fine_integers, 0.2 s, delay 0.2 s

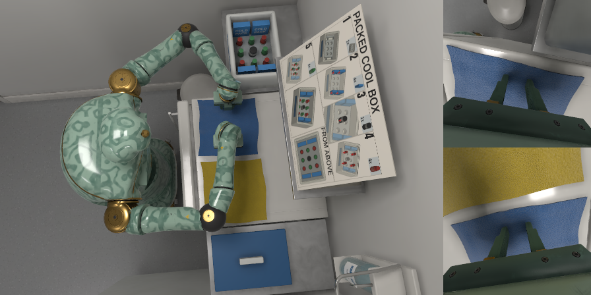R 509 22 18, 1 0 -100, -100 1 -1, 34. L 515 197 17, -1 0 -100, 100 0 -1, 34. Base. Camera 470 -246 1277, 1 21 -98, 100 -5 0
50910,2203,1804,-22091,22212,-170,3385,51525,19700,1740,-22203,-22114,93,3437,0,0,0

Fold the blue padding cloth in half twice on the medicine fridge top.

50933,2219,1304,-22101,22198,-176,3385,51459,19713,1315,-22209,-22122,71,3436,1,-1,0
